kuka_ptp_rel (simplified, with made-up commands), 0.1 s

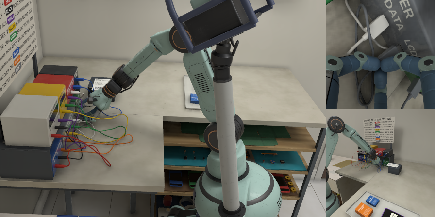R joints 11 10 116 78 24 -37, 545 -12 872, 61 26 -75, 65 -71 28, 3, tips 0 -9 135, 7 4 133, -10 6 132. Torso joints 114. Base. Camera -117 1117 1683, 24 -83 -51, -95 -31 6

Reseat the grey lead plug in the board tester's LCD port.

GRIP(0.0)
SET_index({index_x -1.1, index_y -0.4, index_z -0.3})
